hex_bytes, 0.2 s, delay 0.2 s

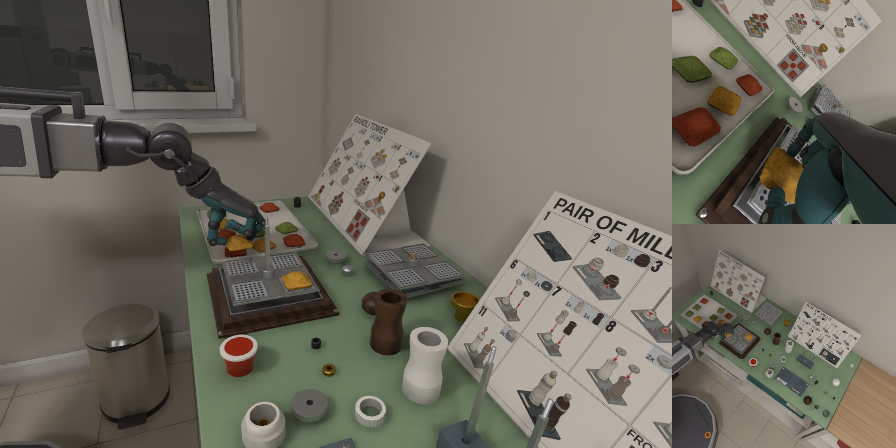R -182 371 735, -1 100 -7, 90 4 44, 17, tips 17 21 106, 17 75 105, 7 32 70, -8 28 65, -17 31 56. Base. Camera 452, 2 40 92, 100 -4 0

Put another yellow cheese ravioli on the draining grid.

7ED8008657F77F781BF8D800800800800800800800800800800800800800800800800800800
